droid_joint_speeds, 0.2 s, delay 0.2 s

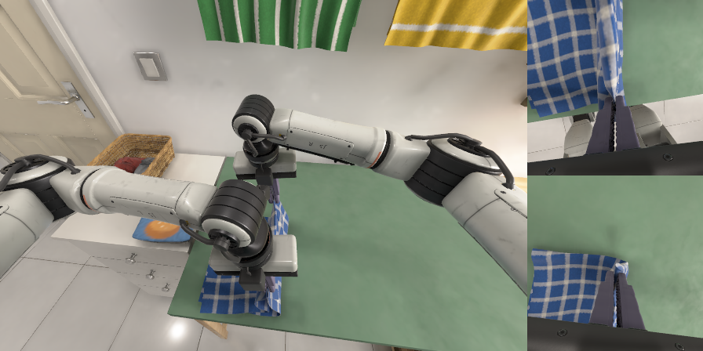R joints 80 9 -80 86 -110 105 79, 480 -27 930, 13 -17 -98, -9 -98 16, 5. L joints 76 19 -87 126 -103 88 102, 275 -9 902, -1 -16 -99, -7 -98 16, 4. Torso joints 371. Base. Head 0 45. Camera 151 0 1343, 71 0 -71, 0 -100 0

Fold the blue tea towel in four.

[-0.03, 0.26, 0.03, 0.21, 0.03, 0.04, 0.15, 0.98, 0.01, -0.19, -0.02, -0.16, 0.02, 0.01, -0.12, 0.99, 0.000, 0.000, 0.000, 0.19, 0.00, 0.00]
